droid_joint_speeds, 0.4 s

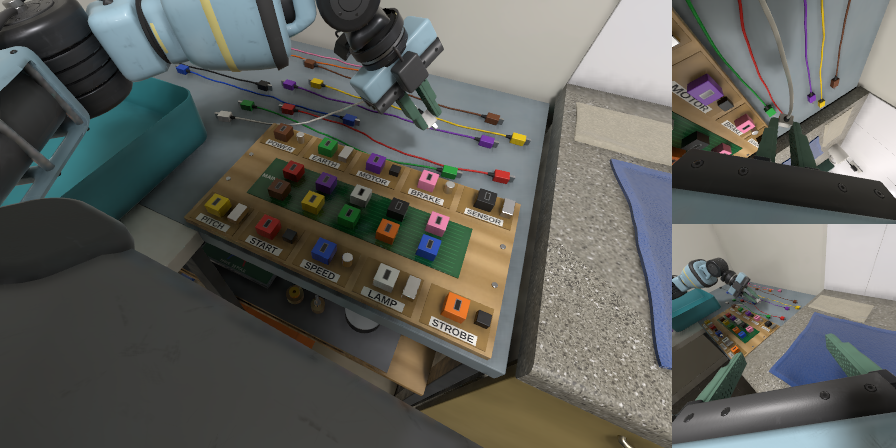R joints 95 111 -53 126 -30 41 -52, 413 -354 1101, 59 70 -40, 77 -64 1, 110. L joints 117 40 -80 93 93 -60 108, 618 104 960, 31 -54 -79, 73 -40 55, 17. Torso joints 363. Base. Head 28 55. Camera 193 34 1253, 51 27 -82, 47 -88 0

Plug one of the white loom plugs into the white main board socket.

[-0.01, 0.00, -0.02, 0.00, 0.00, -0.01, -0.02, 0.00, 0.34, 0.17, -0.26, 0.78, -0.65, -0.33, -0.14, 1.00, 0.007, 0.000, 0.000, 0.000, 0.00, 0.00]
